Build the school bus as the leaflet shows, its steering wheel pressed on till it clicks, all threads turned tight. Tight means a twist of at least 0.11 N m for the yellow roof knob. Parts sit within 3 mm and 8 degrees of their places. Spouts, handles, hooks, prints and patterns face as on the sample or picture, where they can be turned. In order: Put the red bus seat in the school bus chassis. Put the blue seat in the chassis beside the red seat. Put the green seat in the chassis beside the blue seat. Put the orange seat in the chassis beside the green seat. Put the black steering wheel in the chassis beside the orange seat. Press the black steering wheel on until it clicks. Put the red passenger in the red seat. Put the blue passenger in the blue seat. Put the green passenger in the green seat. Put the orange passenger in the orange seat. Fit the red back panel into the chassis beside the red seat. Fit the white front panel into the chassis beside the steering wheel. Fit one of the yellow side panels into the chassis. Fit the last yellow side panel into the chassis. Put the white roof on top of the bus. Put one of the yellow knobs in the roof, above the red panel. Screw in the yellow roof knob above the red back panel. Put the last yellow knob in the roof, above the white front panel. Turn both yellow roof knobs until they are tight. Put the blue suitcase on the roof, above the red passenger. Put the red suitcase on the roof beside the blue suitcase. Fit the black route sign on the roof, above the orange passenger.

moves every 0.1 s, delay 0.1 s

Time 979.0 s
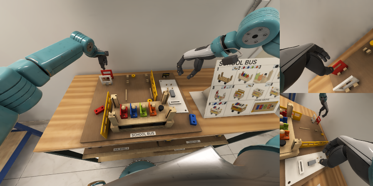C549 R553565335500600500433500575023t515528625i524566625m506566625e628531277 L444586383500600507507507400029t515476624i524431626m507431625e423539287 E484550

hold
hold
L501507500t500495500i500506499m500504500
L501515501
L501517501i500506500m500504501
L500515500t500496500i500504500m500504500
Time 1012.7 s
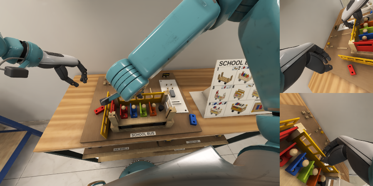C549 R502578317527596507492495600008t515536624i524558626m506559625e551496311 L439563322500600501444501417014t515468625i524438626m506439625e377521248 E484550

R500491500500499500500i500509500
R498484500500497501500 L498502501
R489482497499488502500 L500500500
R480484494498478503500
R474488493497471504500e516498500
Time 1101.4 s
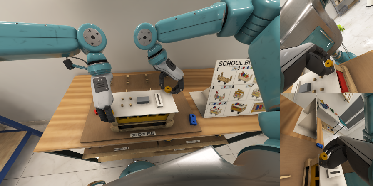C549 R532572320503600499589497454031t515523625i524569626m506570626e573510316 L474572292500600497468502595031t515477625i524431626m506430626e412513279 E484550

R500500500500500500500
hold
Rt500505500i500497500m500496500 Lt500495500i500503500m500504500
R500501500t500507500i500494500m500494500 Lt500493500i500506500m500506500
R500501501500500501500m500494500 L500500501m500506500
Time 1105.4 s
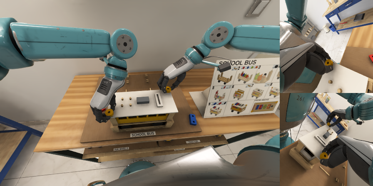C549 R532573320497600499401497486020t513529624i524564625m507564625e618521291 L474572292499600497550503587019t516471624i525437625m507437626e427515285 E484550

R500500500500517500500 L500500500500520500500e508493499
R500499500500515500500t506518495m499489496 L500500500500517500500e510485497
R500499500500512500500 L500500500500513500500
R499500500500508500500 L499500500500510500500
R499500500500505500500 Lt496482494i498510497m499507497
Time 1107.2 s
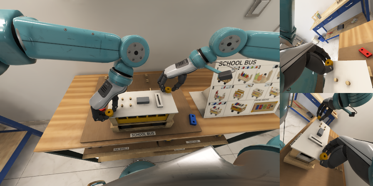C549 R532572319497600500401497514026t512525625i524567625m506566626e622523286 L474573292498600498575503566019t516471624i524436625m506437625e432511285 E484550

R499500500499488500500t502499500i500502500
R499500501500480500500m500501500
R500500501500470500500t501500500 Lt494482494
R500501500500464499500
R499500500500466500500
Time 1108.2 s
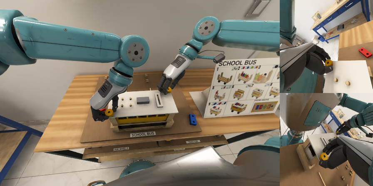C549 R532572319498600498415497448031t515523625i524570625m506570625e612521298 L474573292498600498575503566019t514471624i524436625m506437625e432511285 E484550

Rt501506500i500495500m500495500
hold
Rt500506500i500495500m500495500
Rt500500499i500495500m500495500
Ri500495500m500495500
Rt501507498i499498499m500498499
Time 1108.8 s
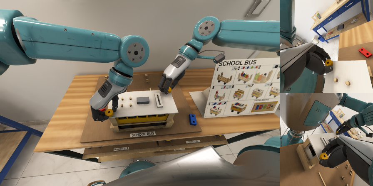C549 R532572319498600498415497448023t515526625i524564626m506564626e612521298 L474573292498600498575503566019t514471624i524436625m506437625e432511285 E484550

Rt501515497i499496498m500496498
Rt502521494i498493497m500494496
Rt502521494m500492496
Rt502519495i498492498
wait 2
R499500500500502500500
R499500500500506500500
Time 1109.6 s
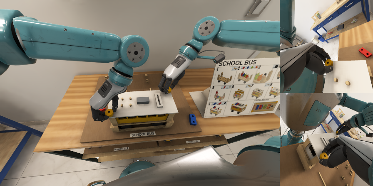C549 R532572319498600498415497448020t515528624i523564625m506564625e612521298 L474573292498600498575503566019t514471624i524436625m506437625e432511285 E484550

R499500500500510500500
R499500500500514500500
R500500500500516500500
R500500500500516501500
R499500500500516501500e509501489
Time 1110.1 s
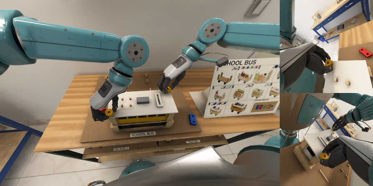C549 R532573319498600498406497466020t513529624i523563625m506564625e615522295 L474573292498600498575503566019t514471624i524436625m506437625e432511285 E484550

R499499500500516500500
R499499500500514500500
R500500500500511500500t507519495
R500500500500508500500
Rt509518495m499491497
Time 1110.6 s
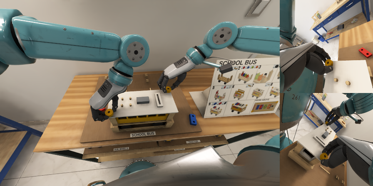C549 R532572319497600499400497491019t511529624i524563625m507564625e619522290 L474572292498600498575503566019t514471624i524436625m506437625e432511285 E484550

hold
hold
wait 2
R499499500t504510498i500496499m500495498 L500499500t497491498i499505499m500504499
Rt499500500i500499500m500499500 L500498500500501500500t499500500i500501500m500501500
R500499500t500499500i500501500m500501500 Lt500501500i500499500m500499500
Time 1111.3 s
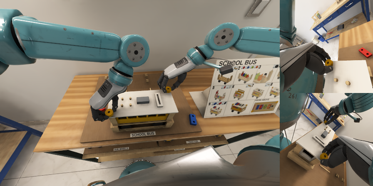C549 R532572319497600499400497494020t512529624i524563625m506564625e620523289 L474572292498600498575503566020t514471624i524436625m506437625e432511285 E484550

R500499500t500499500i499502500m500502500 Lt500501500i500499500m500498500
Rt501499500i499503500m500503500 Lt500501500i500498500m500498500
Rt501498500i500503500m500503500 Lt500502500i500497500m500497500
Rt502493500i500509500m500507500 Lt500507499i500493499m500491499
R500498500t503494500i500507500m500505500 L500499500t501505500i500494500m500493500
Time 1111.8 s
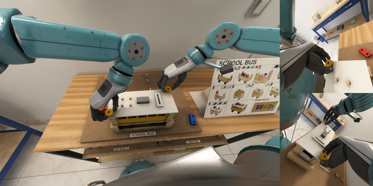C549 R532572319497600499400497494026t512526625i523566625m506568625e620523289 L474572292498600498575503566025t514474625i524433626m506434626e432511285 E484550

R500495500t502496500i500505500 L500496500m500495500
R500492500t502499500 L500492500m500499500
R500489500 L500489500
R500488500 L500488500
R500493500 L500492500
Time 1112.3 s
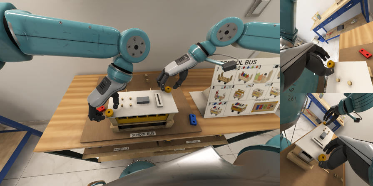C549 R532569319497600499400497494037t515520625i524573625m506573625e620522289 L474569292498600498575503566037t515479625i524427626m506427625e432510284 E484550

L500497500
R500500500
hold
hold
R504495498500501500500t500496500i500505500m500505500 L500491500500499500500e501492497
R510492495500502500500t500494500i500506500m500507500 L499481500500497500500e499488495
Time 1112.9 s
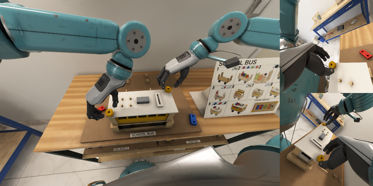C549 R532567319497600499400497494037t515520625i524573625m506573625e620521289 L474567292498600498575503566037t515479625i524427626m506427625e432509284 E484550

R520494490501504500500 L496473500500490500500e496483492
R529500486500507500500 L493469501500483500500e493478488
R537506483500509500500 L491470502500476500500e490479487
R541512481500509500500 L490475503501472500500e486486489
R541519480500509499500 L489481503501471500500e483491490
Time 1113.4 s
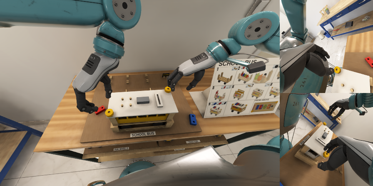C549 R544566313497600500400497504049t515515625i524579625m506579626e628531276 L471553292499600498558503582037t515479625i524427626m506427625e429500279 E484550

R539525481500509499500 L488486502500471500500e482494491
R535532484500508499500 L488488502500471500500e480495490
R530537486499506499500e497537454 L489490502500471500500e480496489
R523540489499505499500e495528460 L489492503500471500500e479495488
R516541492500503499500e494519467 L488494503500470500500e478496487
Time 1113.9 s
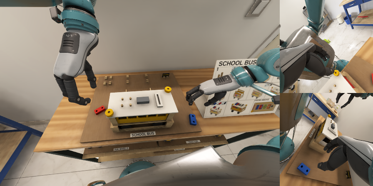C549 R564580304497600500402497519049t515514625i524579625m506580625e632555250 L465545293500600498508502600037t515479625i524427626m506427625e419496274 E484550

R510537495500502499500e495511476 L488494502501470500500e477496485
R506531497e497507485 L489495502501471500500e475502486
R503525499500501500500e498504491 L489496502500471500500e471511489
R501519500e498503494 L489497502500471500500e469518490
R500510500 L488498503500471500500e469521490
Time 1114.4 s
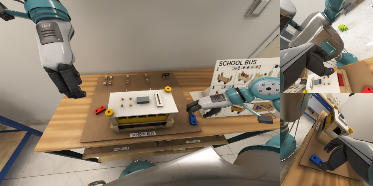C549 R569598301497600500403497523049t515514625i524579625m506580625e629562238 L459542295500600499454501589037t515479625i524427626m506427625e405496267 E484550

L488499502500471500500e471519487
L488499502500471501500e473516484
L489500502500471501500e475514482
L490503502500472500500e477513481
L491505502500476500500e482508482
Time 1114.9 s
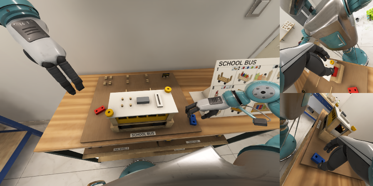C549 R569601301497600500403497523049t515514625i524579625m506580625e629562237 L453542296500600500415500553037t515479625i524427626m506427625e390506259 E484550

L494503501500486500500e490504489
L498500500500495500500
L501500500
hold
hold
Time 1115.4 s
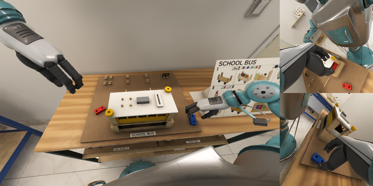C549 R569601301497600500403497523049t515514625i524579625m506580625e629562237 L451543297500600500405500532037t515479625i524427626m506427625e385508254 E484550

hold
R500508500t500507500i500495500m500495500
R500516500
R500517500t500507500i500495500m500495500
R500515500t500505500i500495500m500495500
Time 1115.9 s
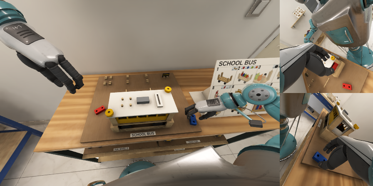C549 R569605301497600500403497523040t515520625i524575626m506575625e629562237 L451543297500600500405500532037t515479625i524427626m506427625e385508254 E484550

R500512500t500504500i500495500m500495500e503492501
R500509500t500505500i500495500m500495500e504490501
Rt500505500i500495500m500495500
Rt500505500i500495500m500495500
Rt500505500i500494500m500495500
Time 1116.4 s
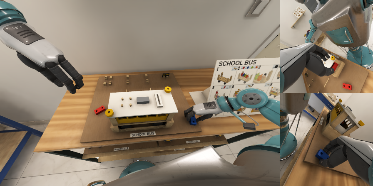C549 R569610301497600500403497523025t515527625i524567626m506568626e630559237 L451543297500600500405500532037t515479625i524427626m506427625e385508254 E484550

Rt500500499i500497500m500494500
Rt500505498i500498499m500498499
Rt501512497i499496499m500497498
Rt502518495i499494498m500495497
Ri499493498m500493497
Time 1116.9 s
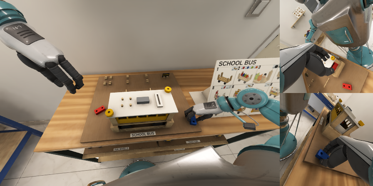C549 R569610301497600500403497523022t515529624i524565626m506566625e630559237 L451543297500600500405500532037t515479625i524427626m506427625e385508254 E484550

Ri499491497m500492497
R500495500
R500486500
R500475500i499492498
R500465500500499500500e501499503
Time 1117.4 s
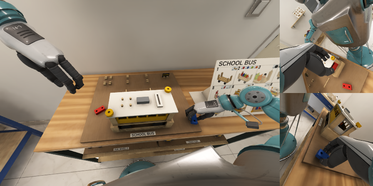C549 R569606301497600500403497523021t515529624i524565625m507565625e630559237 L451543297500600500405500532037t515479625i524427626m506427625e385508254 E484550

R498458500e501499508
R494452500500499500500e503494515
R486451500500497500500e505488525
R474455500500495500500e505482537
R464461501499494500500
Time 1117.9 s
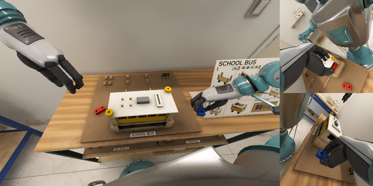C549 R565582301497600501402497520021t515529624i524565625m507565625e632556244 L451543297500600500405500532037t515479625i524427626m506427625e385508254 E484550

R457468502499493500500
R453475501500492500500
R450480501500493501500
R448484501500493501500
R446487501500493501500
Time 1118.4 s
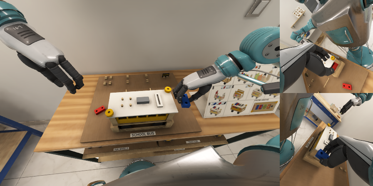C549 R541568302498600500400498507021t515529624i524565625m507565625e630536271 L451543297500600500405500532037t515479625i524427626m506427625e385508254 E484550

R445490501500494501500e465455549
R446492502500495501500e459458544
R446495502500496501500e453463540
R445497502500496502500e451470536
R446500502500497502500e448475531
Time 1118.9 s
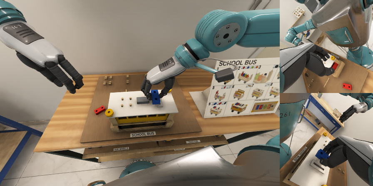C549 R512563303499600499400499497021t515529624i524565625m507565625e611513296 L451543297500600500405500532037t515479625i524427626m506427625e385508254 E484550

R448502503501497501500e448480526
R453504503e452487521
R460506502500499501500e459491515
R470508502
R481510502
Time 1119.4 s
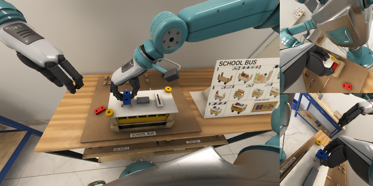C549 R488565303498600499400498493021t515529624i524565625m507565625e585503310 L451543297500600500405500532037t515479625i524427626m506427625e385508254 E484550

R490509502
R496505501 L500500500
hold
hold
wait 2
R501502501500500502500
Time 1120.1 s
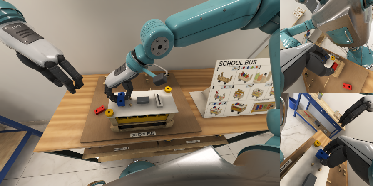C549 R484568304498600499400498493021t515529624i524565625m507565625e579503312 L451543297500600500405500532037t515479625i524427626m506427625e385508254 E484550

R501503501499501503500
R501504501
R500505500
R500506500
R500507500
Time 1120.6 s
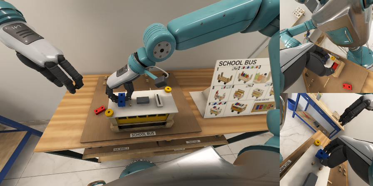C549 R484569304495600498400495494021t515529624i524565625m507565625e580504312 L451543297500600500405500532037t515479625i524427626m506427625e385508254 E484550

R500507500
R500507500
R500506500
R500504500
R500503500
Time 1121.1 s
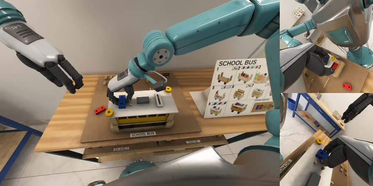C549 R484573304495600498400495494021t515529624i524565625m507565625e579505313 L451543297500600500405500532037t515479625i524427626m506427625e385508254 E484550

hold
R500501500
R500499500
hold
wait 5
R500499500t501508499i499496499m500496499 Lt500505500i499495500m500495500
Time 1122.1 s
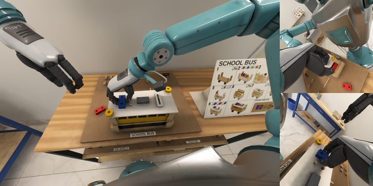C549 R484572304495600498400495494021t515529624i524565625m507565625e579505313 L451543297500600500405500532037t515479625i524427626m506427625e385508254 E484550

Rt500501500i500499500m500499500 Lt500510500i499490500m500490500
R500499500t500499500i500501500m500501500 Lt500515500i500485500m500485500
Rt500499500i500502500m500502500 Lt500516500i500484500m500484500
Rt500499500i500503500m500503500
Rt500498500i500503500m500503500 L500501500
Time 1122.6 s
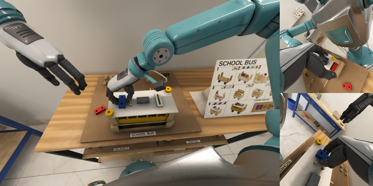C549 R484572304495600498400495494025t515527625i524567626m507567625e579505313 L451543297500600500405500532071t515496625i524410626m506410626e385508254 E484550

R500499500t500495500i500505500m500504500 L500508501500499500500
R500498500 L499518502500498500500
R501492501 L498527505500493500500
R504487501 L498532508500488500500e492511495
R515485503500503500500 L497530511500484500500e493508494
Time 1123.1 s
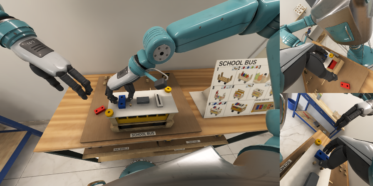C549 R484570304495600498400495494034t515522625i524572626m507571625e580505313 L450551298500600499403500525078t515500625i524407626m506407625e384511254 E484550

R528487506501506499500e530496486 L497526512500482500500e493507493
R541491509500508499500e541501481 L497523513500481499500e494508493
R547493511500509499500 L497521513501481499500e495505494
R550496511500510499500 L497519513501481500500
R551497511500510498500 L497519513500481500500
